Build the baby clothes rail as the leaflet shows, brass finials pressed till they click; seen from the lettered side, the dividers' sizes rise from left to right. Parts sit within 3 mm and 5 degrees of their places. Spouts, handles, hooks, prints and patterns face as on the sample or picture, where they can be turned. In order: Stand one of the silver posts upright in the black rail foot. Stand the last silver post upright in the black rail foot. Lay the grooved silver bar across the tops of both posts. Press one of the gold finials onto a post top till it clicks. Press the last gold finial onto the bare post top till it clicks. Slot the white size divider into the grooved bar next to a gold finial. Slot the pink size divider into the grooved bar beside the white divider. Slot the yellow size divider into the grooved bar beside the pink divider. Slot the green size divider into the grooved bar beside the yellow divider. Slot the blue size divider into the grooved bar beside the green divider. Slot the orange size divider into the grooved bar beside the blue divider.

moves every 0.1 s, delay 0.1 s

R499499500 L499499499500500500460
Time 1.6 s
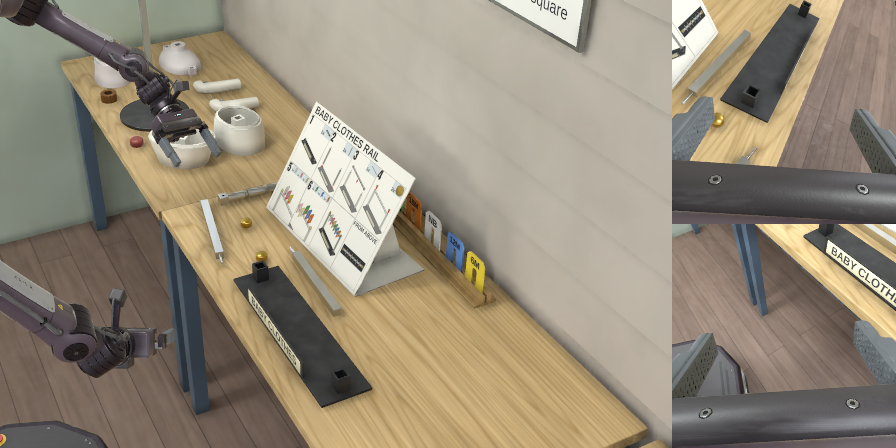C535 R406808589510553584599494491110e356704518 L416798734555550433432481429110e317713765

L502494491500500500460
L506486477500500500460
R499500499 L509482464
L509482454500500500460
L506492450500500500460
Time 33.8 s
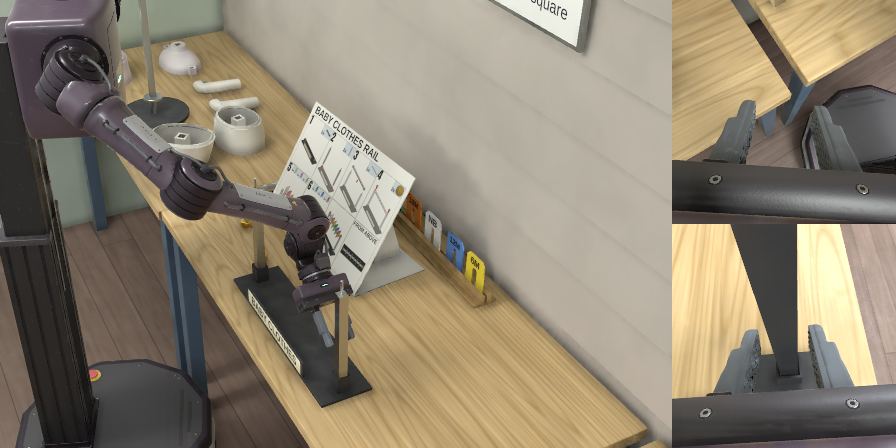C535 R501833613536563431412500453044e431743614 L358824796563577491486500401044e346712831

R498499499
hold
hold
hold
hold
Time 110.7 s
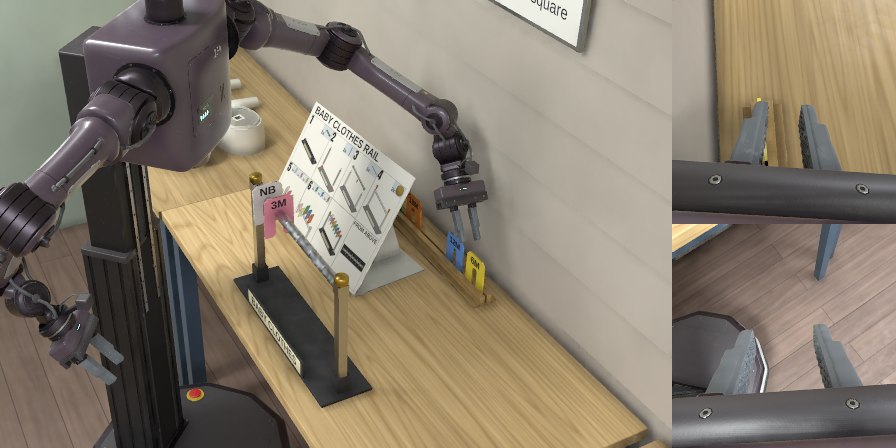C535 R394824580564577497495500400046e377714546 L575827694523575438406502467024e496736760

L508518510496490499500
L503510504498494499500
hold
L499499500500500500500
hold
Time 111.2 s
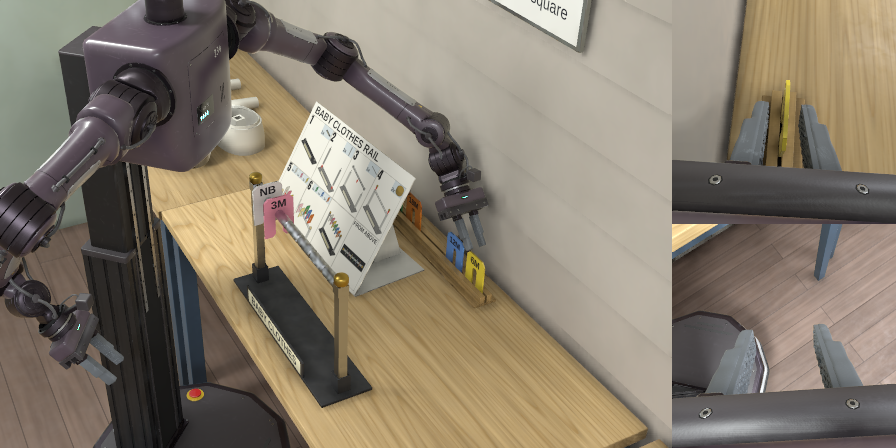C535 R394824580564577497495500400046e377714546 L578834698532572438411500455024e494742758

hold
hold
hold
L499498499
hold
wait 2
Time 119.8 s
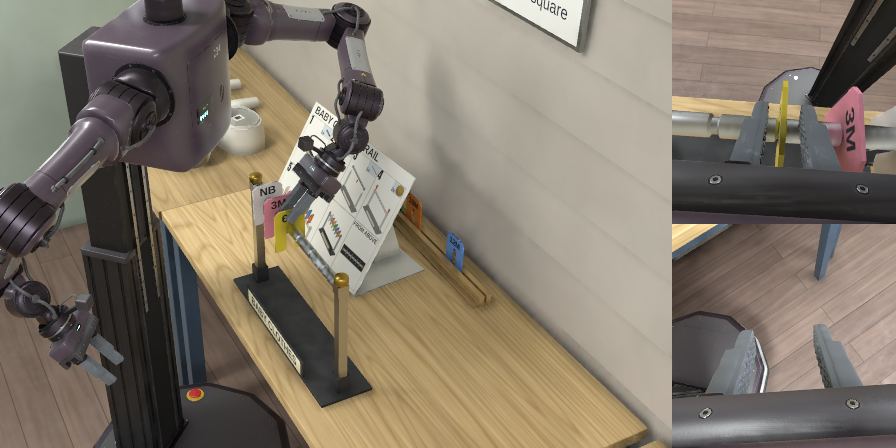C535 R395824580564577497495500400046e377714546 L471790665438572468454500589024e501724759

L532475522504488497500
L542483528504488497500
L545489531503489498500
L546493531502489498500e487484519
L547496532502489498500e489481516
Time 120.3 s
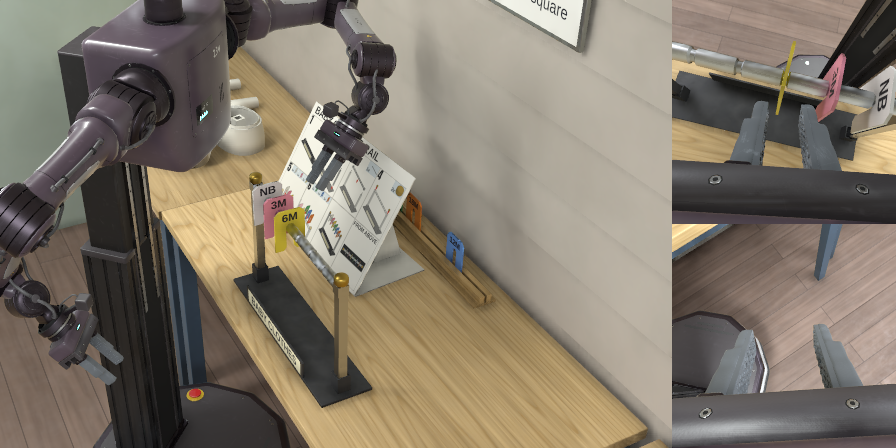C535 R394824580564577497495500400046e377714546 L488778676449577461438498578024e495715771

L546497533503488498500
L545498533503487497500
L544500534502485497500
L543502535502483497500
L540504534502481497500
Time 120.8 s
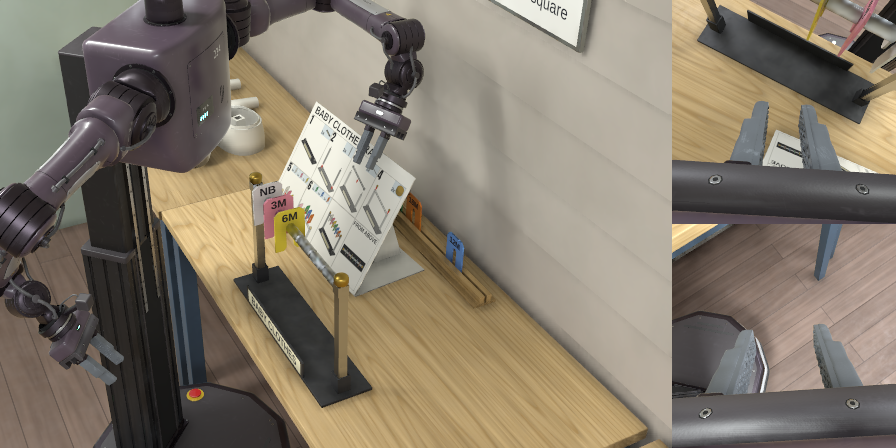C535 R395824580564577497495500400046e377714546 L514776694462580454421498561024e488709779

L536505532502481497500
L532507531501481498500
L528509532500481498500
L524514536499481498500
L521518540498481498500
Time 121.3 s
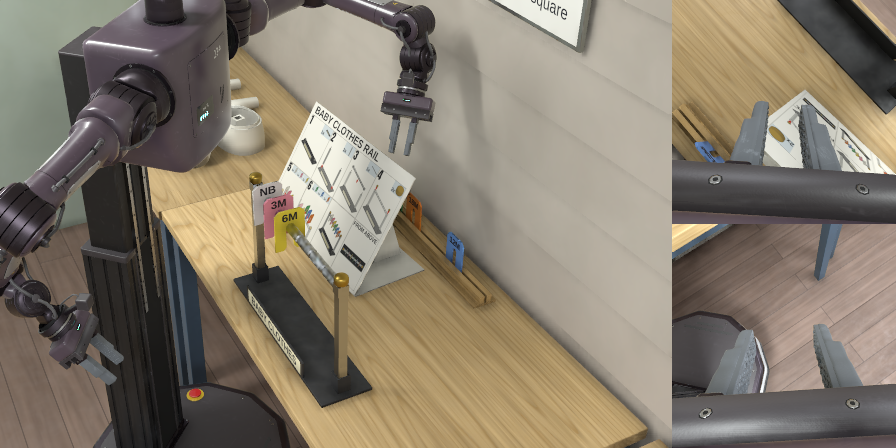C535 R395824580564577497495500400046e377714546 L533780712484582446404500529024e480709786

L515523544498481499500
L510527546498483499500
L505529546498485499500
L502530545497486499500
L499532544497487499500
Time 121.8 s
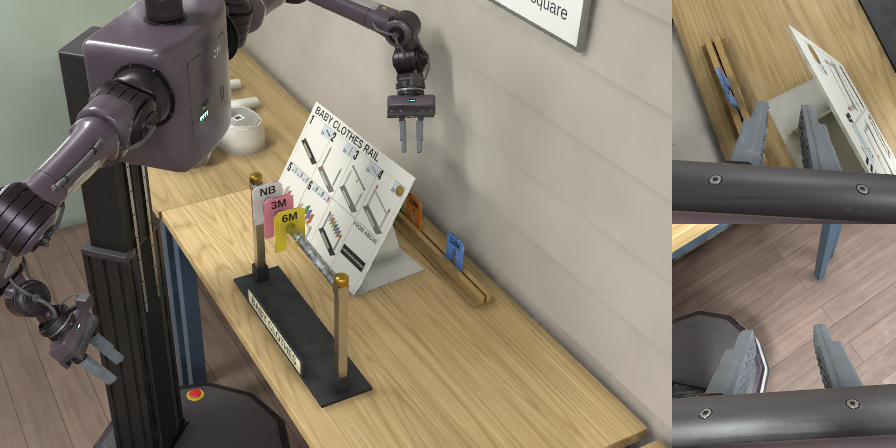C535 R394824580564577497495500400046e377714546 L541793736504580440400502496024e468709792

L496532544497488499500
L494532544497489499500
L493533543497490499500
L494534542497489500500
L494535541497489500500
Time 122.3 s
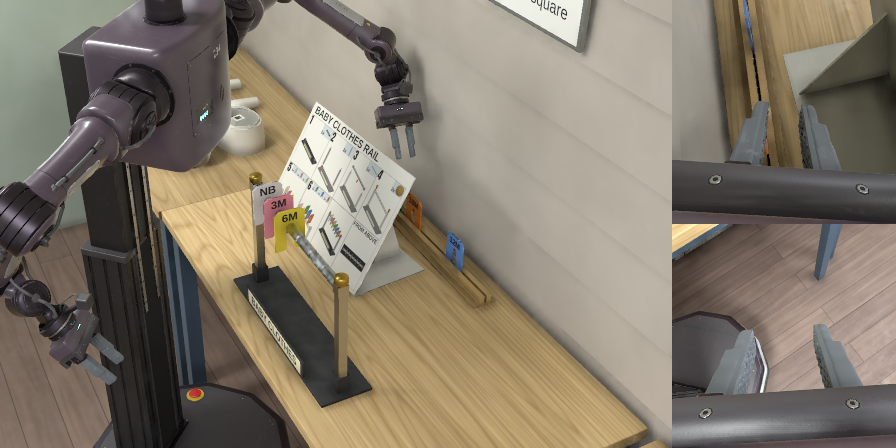C535 R394824580564577497495500400046e377714546 L539812760519576438403502474024e464709793

L495536540497490499500
L495535538497490499500
L495530527497492499500
L496523515498495499500
L498512506
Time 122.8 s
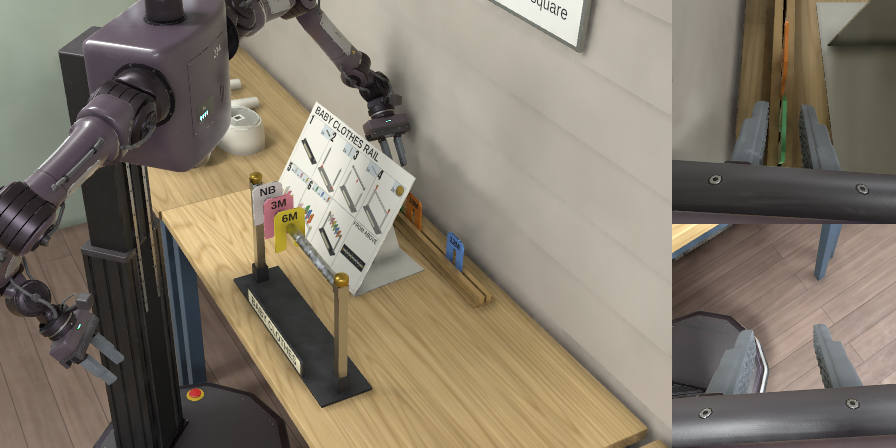C535 R395824581564577497495500400046e377714546 L536831781530573438410500457024e470720790

hold
hold
L500499499
hold
L500501498
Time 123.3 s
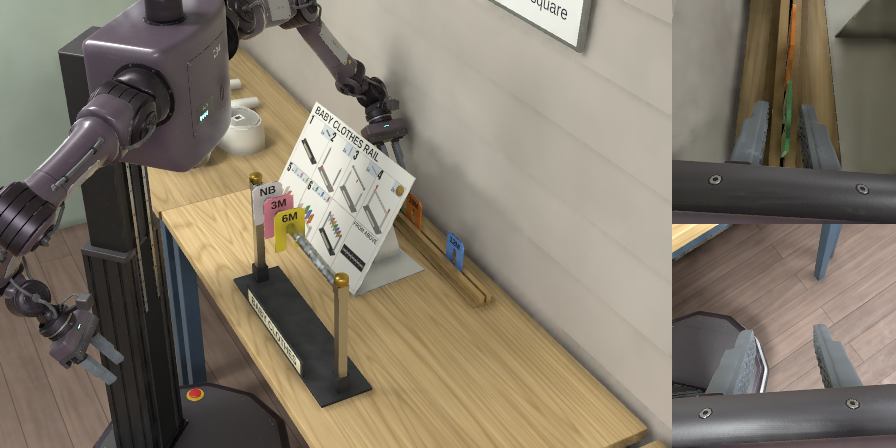C535 R395824580564577497495500400046e377714546 L536834783531572438411500455024e471724788

L501510492500499500500
L501519486
L500521489
L500517496
L499509500
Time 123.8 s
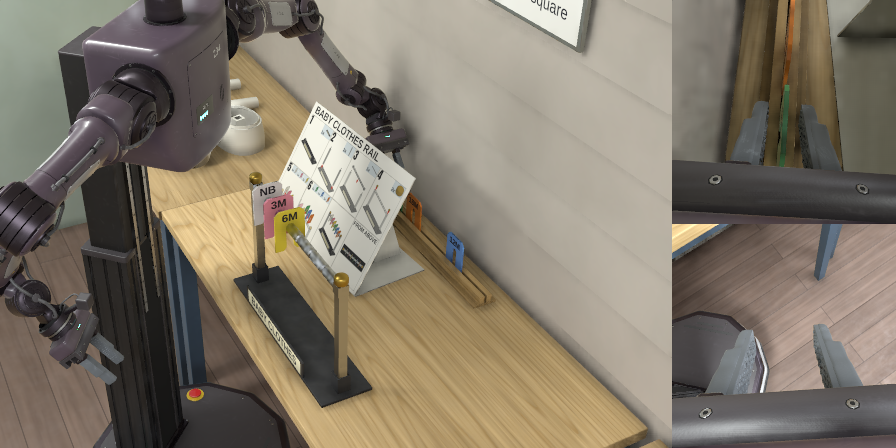C535 R395824580564577497495500400046e377714546 L537841778532572438411500455024e472730786

hold
hold
L499499500500500500497
hold
hold
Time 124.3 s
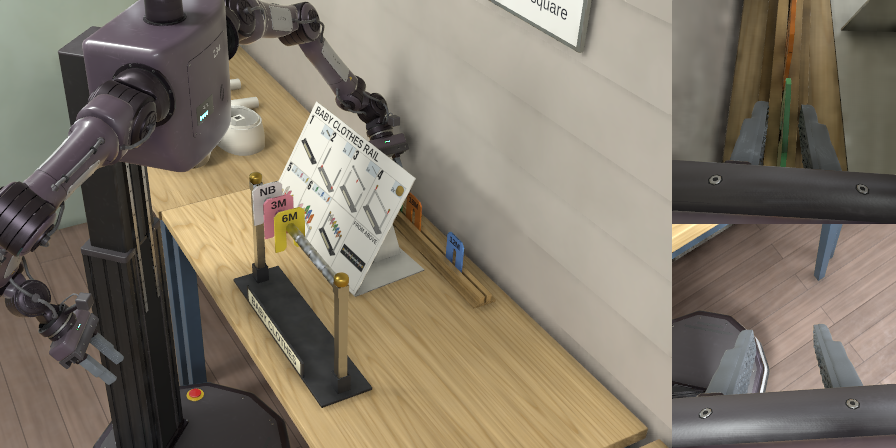C535 R394824581564577497495500400046e377714546 L537843779532572438411500455024e472733784

hold
L499499500500500500497
L499499500500500500497
L499499500500500500497
L499499499500500500497
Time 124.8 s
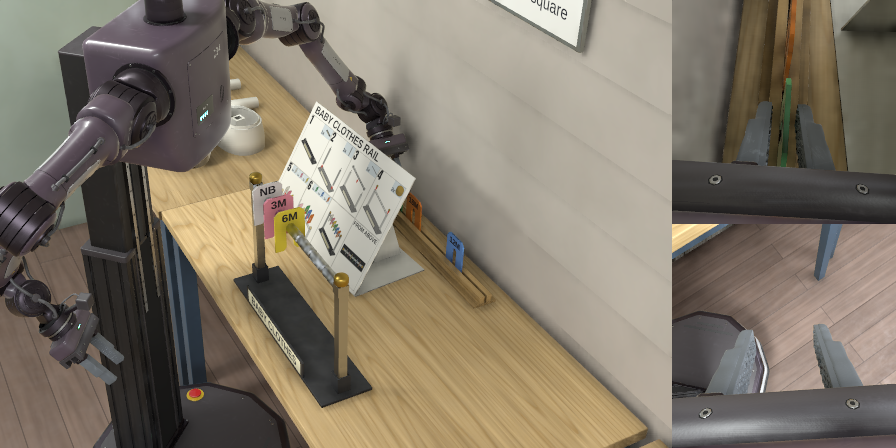C535 R395824580564577497495500400046e377714546 L537844779531572438411500455017e472734784

L499499499500500500497
L499499500500500499497
L499499500500500499497
L499499500500500500497
hold
